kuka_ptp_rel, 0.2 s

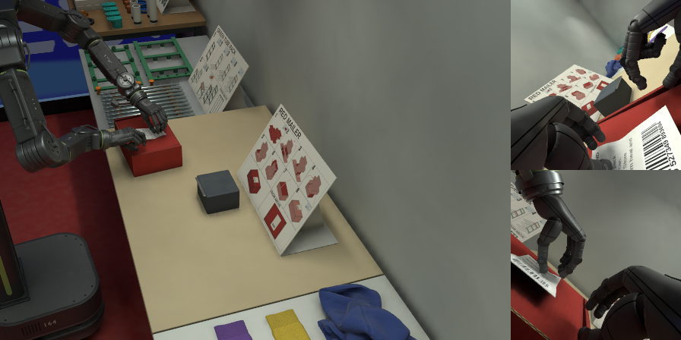R joints 2 53 -60 114 -59 -58 107, 417 -214 114, 62 -1 -79, 79 -1 62, 18, tips 13 23 104, 20 55 105, 5 54 105, -8 34 56, -17 33 50. L joints 60 11 -105 70 -43 -2 111, 499 -142 109, 16 -40 -90, -37 82 -43, 18, tips 10 -23 105, 18 -54 105, 3 -53 105, -10 -54 102, -23 -56 91. Torso joints 872. Base. Camera 28 -1821 1241, 37 71 -60, 90 -44 4

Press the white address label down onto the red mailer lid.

R: PTP_REL {A1 -0.14, A2 -0.12, A3 0.02, A4 -0.26, A5 -0.34, A6 0.06, A7 0.27}
R: GRIP(18.6)
L: PTP_REL {A1 0.14, A2 0.03, A3 -0.26, A4 0.25, A5 0.13, A6 -0.28, A7 0.03}
L: GRIP(29.0)
